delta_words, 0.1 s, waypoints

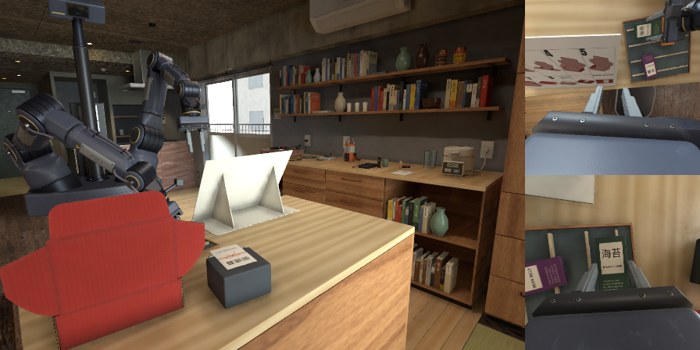R -259 353 853, 41 90 17, 70 -19 -69, 54. L -250 109 1099, 11 98 -18, -85 0 -53, 35. Base. Camera 1206, 0 19 98, 100 2 0

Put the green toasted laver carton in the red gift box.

R right 1 up 20 tipaway 0 close 5 L left 1 near 1 tipaway 0 B501499500
